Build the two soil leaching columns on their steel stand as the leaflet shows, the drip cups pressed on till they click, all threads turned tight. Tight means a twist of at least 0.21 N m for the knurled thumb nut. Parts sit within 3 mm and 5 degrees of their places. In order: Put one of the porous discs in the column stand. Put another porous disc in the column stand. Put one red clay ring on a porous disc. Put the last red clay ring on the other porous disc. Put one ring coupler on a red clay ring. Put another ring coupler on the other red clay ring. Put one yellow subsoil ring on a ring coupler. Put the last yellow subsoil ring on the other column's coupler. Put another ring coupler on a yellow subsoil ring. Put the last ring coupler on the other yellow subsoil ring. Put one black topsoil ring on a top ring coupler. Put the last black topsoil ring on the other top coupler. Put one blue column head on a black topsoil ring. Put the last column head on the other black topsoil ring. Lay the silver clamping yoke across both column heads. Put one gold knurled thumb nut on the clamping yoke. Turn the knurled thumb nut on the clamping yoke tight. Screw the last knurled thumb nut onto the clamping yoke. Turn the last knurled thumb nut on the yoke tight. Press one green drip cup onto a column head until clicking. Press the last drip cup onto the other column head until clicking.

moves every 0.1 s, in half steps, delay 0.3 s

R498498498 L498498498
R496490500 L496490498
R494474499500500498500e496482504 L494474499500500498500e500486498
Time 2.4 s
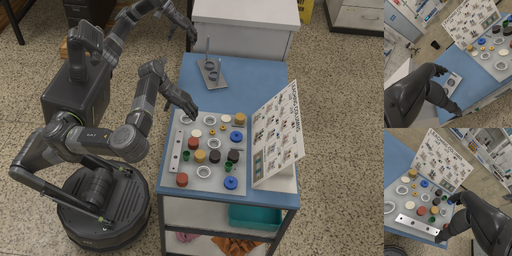C549 R498754486500600500598500480096t515488623i521606624m504606625r487607622l472604602e460714413 L497746591500600500402500520096t515512623i521394624m504394625r487393622l472396602e428749635

R494456499e491468505 L494456499e502470500
R496450498e489462505 L494450499e500460500
R496458498e491466505 L496458498e498462500
R498466498e493466505 L498466498e496466502
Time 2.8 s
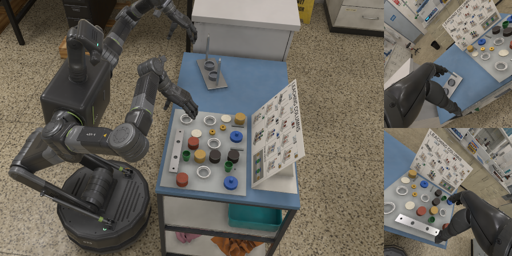C549 R498751487501600500598499481096t515488623i521606624m504606625r487607622l472604602e460713413 L497743592501600500402501520096t515512623i521394624m504394625r487393622l472396602e429748635

R500466498e491464505 L500464498e496462500
R500464498e491462505 L500460498e496460500
R500466498e492464503 L502464496e496460500
R500478498e494470503 L502476496500500500500e496470500
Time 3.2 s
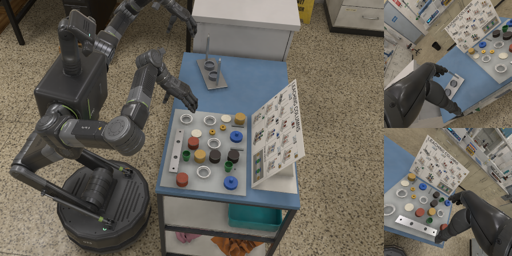C549 R497743487501600500598499480096t515488623i521606624m504606625r487607622l472604602e457706414 L496735592501600500402501520096t515512623i521394624m504394625r487393622l472396602e429739635

R502492496500500502500e500486502 L502492498500500502500e500490502
hold
hold
hold
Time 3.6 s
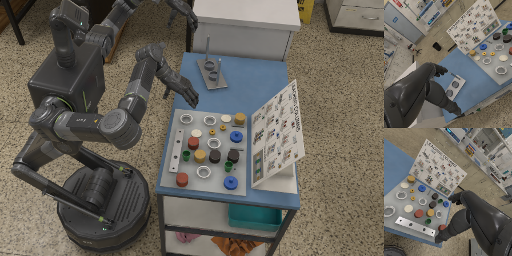C549 R497737487501600500598499480096t515488623i521606624m504606625r487607622l472604602e456699414 L497729591500600500402500520096t515512623i521394624m504394625r487393622l472396602e428731635

hold
B500500499
B505504490
B514511474
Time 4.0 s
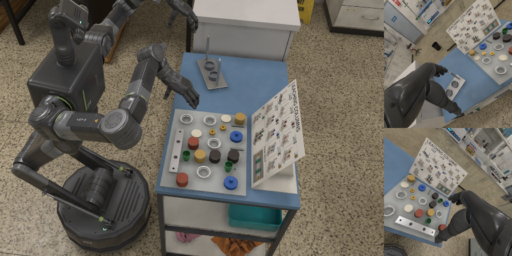C549 R498738486500600500598500480096t515488623i521606624m504606625r487607622l472604602e456699414 L497730592500600500402500520096t515512623i521394624m504394625r487393622l472396602e428732635

R504500500 L504500498 B522517460
B525518456
B521515464
B511508481
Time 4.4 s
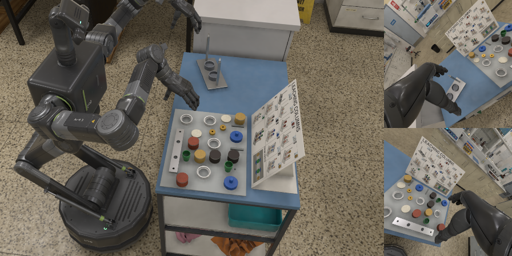C549 R499737483500600500597500476096t515488623i521606624m504606625r487607622l472604602e456699413 L503729588501600500403501524096t515512623i521394624m504394625r487393622l472396602e435732635

hold
hold
hold
hold
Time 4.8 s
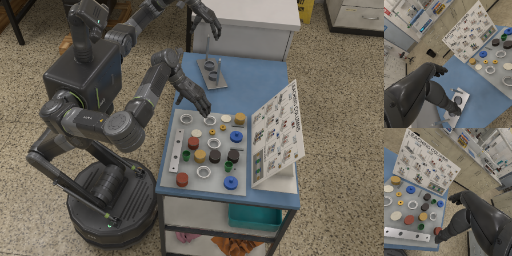C549 R509739478499600500595501468096t515488623i521606624m504606625r487607622l472604602e456699411 L522731582499600500405499532096t515512623i521394624m504394625r487393622l472396602e457731634

hold
hold
hold
hold
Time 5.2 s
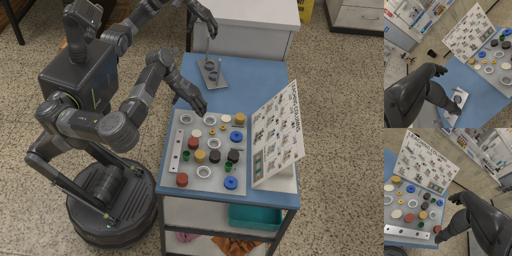C549 R506737478500600500595500468096t515488623i521606624m504606625r487607622l472604602e455699411 L519729582500600500405500532096t515512623i521394624m504394625r487393622l472396602e457731634

hold
hold
E501500
E516504
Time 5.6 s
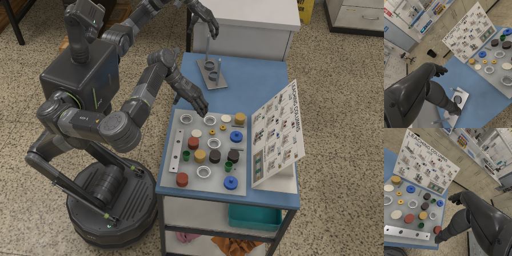C549 R507738477500600500595500468096t515488623i521606624m504606625r487607622l472604602e455699411 L519730582500600500405500532096t515512623i521394624m504394625r487393622l472396602e457731634

E544511
E573519
E589522
E582521
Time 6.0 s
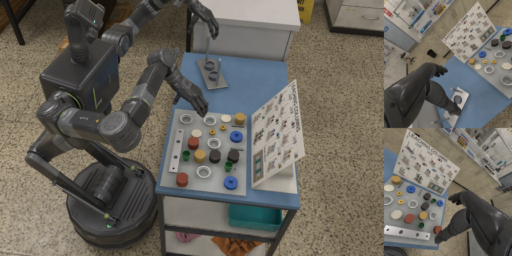C549 R507738478500600500595500468096t515488623i521606624m504606625r487607622l472604602e455699411 L519730582500600500405500532096t515512623i521394624m504394625r487393622l472396602e457731634

E556514
hold
hold
hold
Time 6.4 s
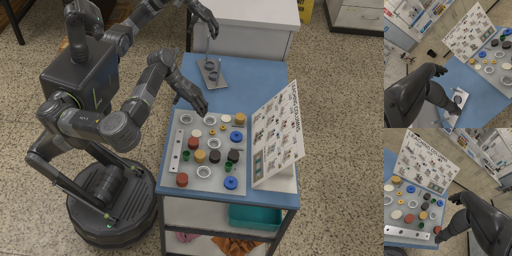C549 R507738478500600500595500468096t515488623i521606624m504606625r487607622l472604602e455699411 L519730582500600500405500532096t515512623i521394624m504394625r487393622l472396602e457731634

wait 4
Lr500502500
Li501500500m501500500r500520501l501508504
Li502500500r501551487l503537506
Li502500500m502500500r502562457l507561486
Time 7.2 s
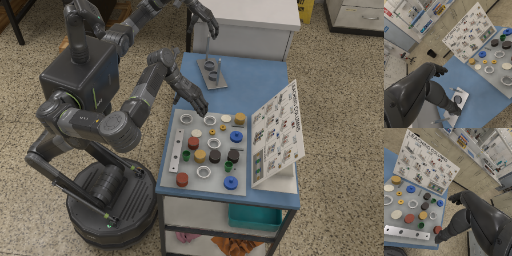C549 R507738478500600500595500468096t515488623i521606624m504606625r487607622l472604602e455699411 L519730582500600500405500532096t515512623i521394624m504394625r487393622l472396602e457731634

Lr502541448l506553460
Lr502515463l504526456
Lr501501487l500504474
Ll500500492
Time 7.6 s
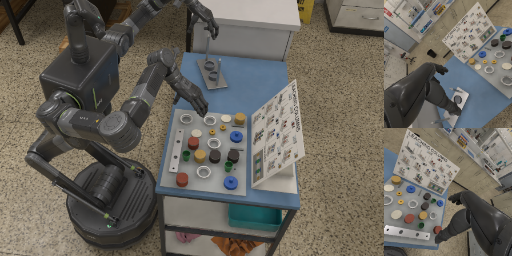C549 R507738478500600500595500468096t515488623i521606624m504606625r487607622l472604602e455699411 L519730582500600500405500532096t515512623i523395624m506394625r489455594l476449600e457731634

R497498497 Lr500499496l501500495
R489496484 Ll501499496
R478492471 Lr500500498l500499497
R464486453 Lr500500499
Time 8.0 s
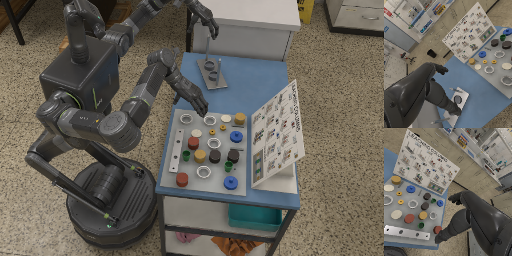C549 R507738478500600500595500468096t515488623i521606624m504606625r487607622l472604602e455699411 L519730582500600500405500532096t515512623i523394624m506394625r490460570l479462563e457731634

R454484441
R445480426
R440478417
R436476413
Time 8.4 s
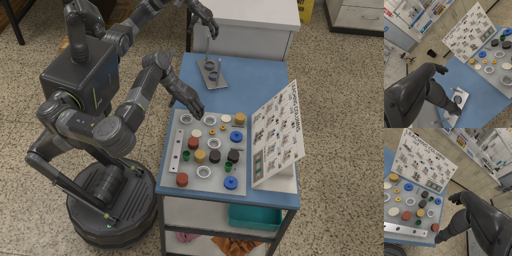C549 R502736471500600500595500468096t515488623i521606624m504606625r487607622l472604602e452699406 L519730582500600500405500532096t515512623i523394624m506394625r490460566l479461560e457731634

R432476411
R432478411
R433478409
R433476409
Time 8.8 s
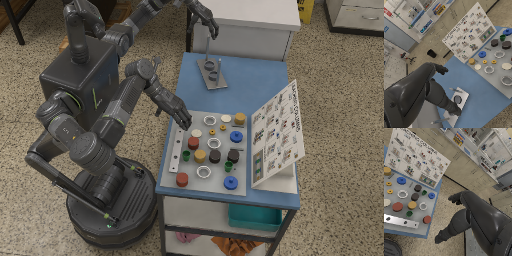C549 R490732455500600500595500468096t515488623i521606624m504606625r487607622l472604602e439700392 L519730582500600500405500532096t515512623i523394624m506394625r490460566l479461560e457731634

R433476409
R435476410e393526460
R435478410e392530468
R435476410e393534475
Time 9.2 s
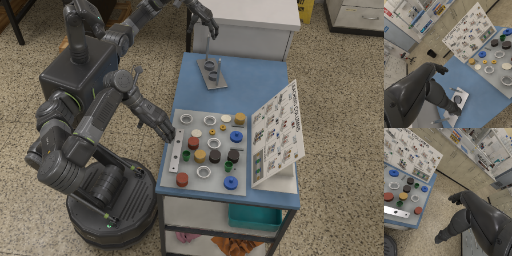C549 R476727437500600500595500468096t515488623i521606624m504606625r487607622l472604602e420704379 L519730582500600500405500532096t515512623i523394624m506394625r490460566l479461560e457732634

R433478409
R435476408
R435478410
R437478414
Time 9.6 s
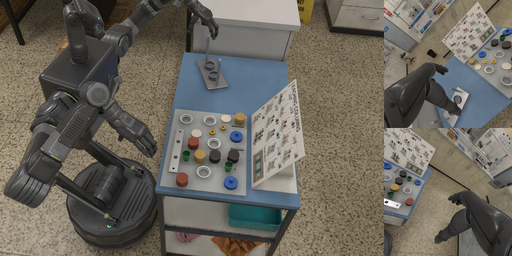C549 R463723419500600500595500468096t515488623i521606624m504606625r487607622l472604602e398710372 L519729582500600500405500532096t515512623i523394624m506394625r490460566l479461560e457732634

R440480417
R448482425
R457486439
R469488456
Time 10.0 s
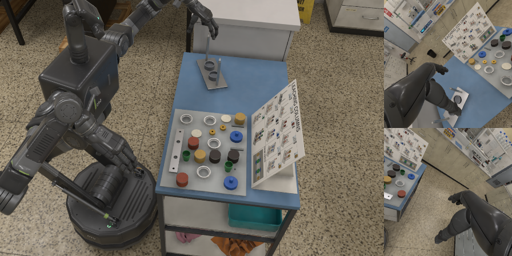C549 R450719401500600500595500468096t515488623i521606624m504606625r487607622l472604602e380718371 L519729582500600500405500532096t515512623i523394624m506394625r490460566l479461560e457732634

R481492470
R490494483
hold
hold
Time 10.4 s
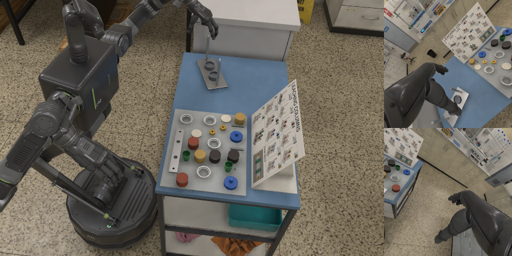C549 R441716390500600500595500468096t515488623i521606624m504606625r487607622l472604602e370723373 L519729582500600500405500532096t515512623i523394624m506394625r490460566l479461560e457732634

hold
R503500499
hold
R505500498
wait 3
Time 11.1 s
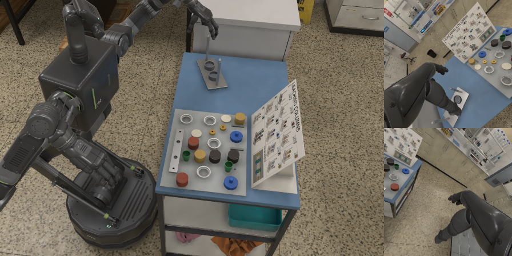C549 R440716389500600500595500468096t515488623i521606624m504606625r487607622l472604602e369724373 L519729582500600500405500532096t515512623i523394624m506394625r490460566l479461560e457732634

hold
L503502499
L503506497499498502500
L505512498498496504500
L508518497498494504500
L511526496497494503500e506522496
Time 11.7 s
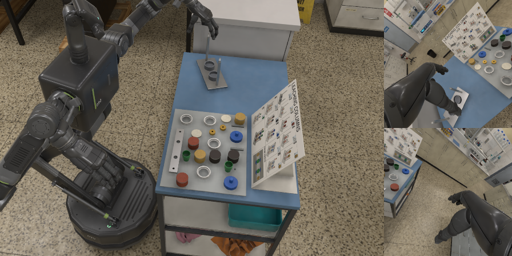C549 R441716389500600500595500468096t515488623i521606624m504606625r487607622l472604602e369723373 L519729582500600500405500532096t515512623i523394624m506394625r490460566l479461560e457732634

L512534492496492505500e506526496
L514540489495490507500e510524493
L514546482496488509500e512524492
L515550476494490508500e516532489
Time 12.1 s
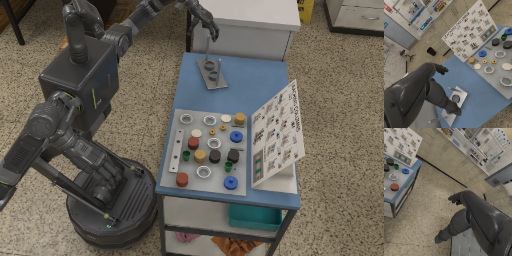C549 R441716389500600500595500468096t515488623i521606624m504606625r487607622l472604602e369724373 L520733581498600498404498529096t515512623i523394624m506394625r490460566l479461560e457734634

L517554472495490507500e516534488
L517556466495490507500e520534485
L515558456496492509500e525534483
L514558449497492507500e529534478
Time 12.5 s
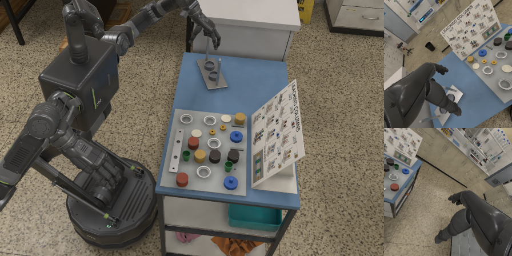C549 R441716389500600500595500468096t515488623i521606624m504606625r487607622l472604602e369723373 L522742578493600494403494522096t515512623i523394624m506394625r490460566l479461560e459739632

L511560439497494507500e534534473
L510558432498496505500e534532471
L506554426498498504500e538524469
L504550421e539522467
